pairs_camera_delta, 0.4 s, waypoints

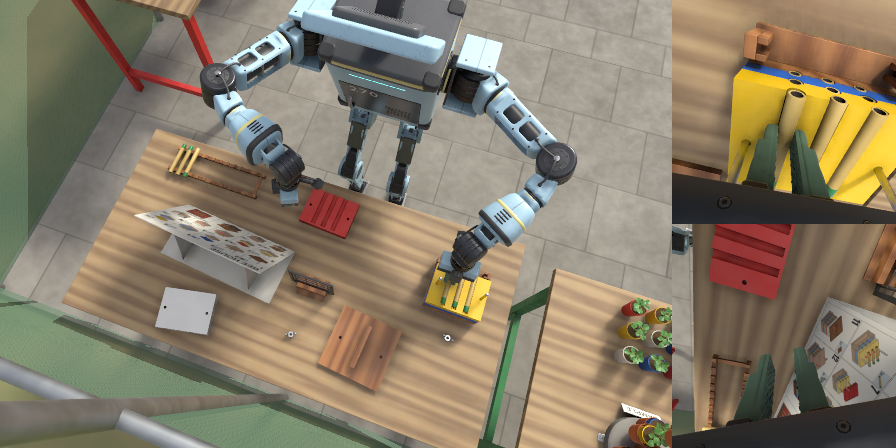R -141 -76 1414, -7 34 94, 11 94 -33, 20. L 353 171 1458, -5 50 86, 93 33 -14, 14. Base. Camera 1540, -3 -33 -94

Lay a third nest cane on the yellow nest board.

R: position x=+0 y=+0 z=+0 | L: position x=+0 y=+0 z=+0 grip=+15 | base forward=+0 left=+0 turn_left=+0.0
